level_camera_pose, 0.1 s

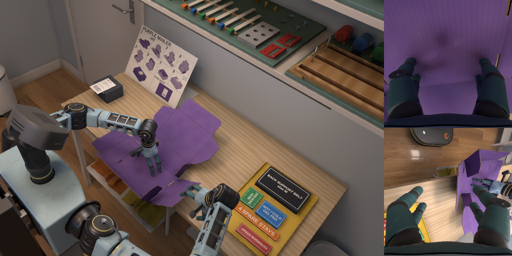R 97 1088 638, -38 85 38, -61 -53 59, 90, tips 18 -53 131, 19 53 131, -19 53 131, -19 -53 131. L -97 1236 929, 0 100 0, -58 0 82, 112, tips 19 66 131, 19 -66 131, -19 -66 131, -19 66 131. Base. Camera 2031, 6 73 68, 100 -8 0
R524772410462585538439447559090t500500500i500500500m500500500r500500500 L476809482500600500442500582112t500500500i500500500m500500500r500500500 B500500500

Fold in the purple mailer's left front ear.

R524772410462585537439447559091i500501501r500499500 L475811483500600500442500581100t500496502i500508503m500506502r500495502
